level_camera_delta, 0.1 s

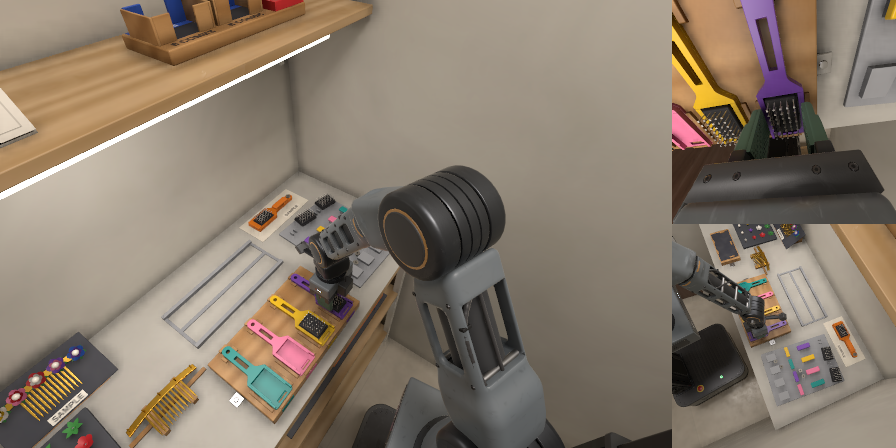R -6 701 419, 0 100 0, 57 0 82, 42. Base. Camera 759, 0 73 68, 100 -1 0

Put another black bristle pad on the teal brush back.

R500464500 B500500500
